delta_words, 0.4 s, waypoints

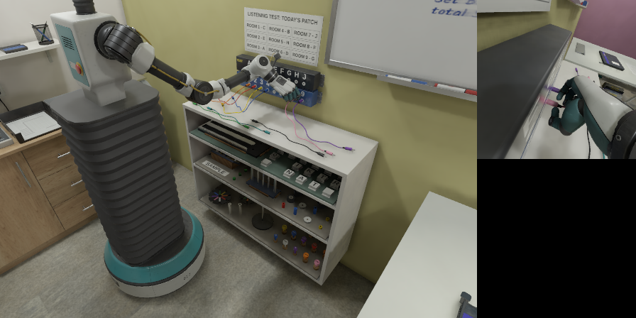R 231 587 1279, 33 92 22, 72 -10 -68, 8, tips 17 31 106, 18 64 108, 6 44 72, -10 41 62, -21 39 56. Base. Camera 1549, -2 58 81, 100 3 0

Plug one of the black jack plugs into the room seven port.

R left 29 up 20 near 17 tipaway 1 ccw 13 tipleft 2 open 1t500499500i500500500m500500502r500500503l501499503 B500500500
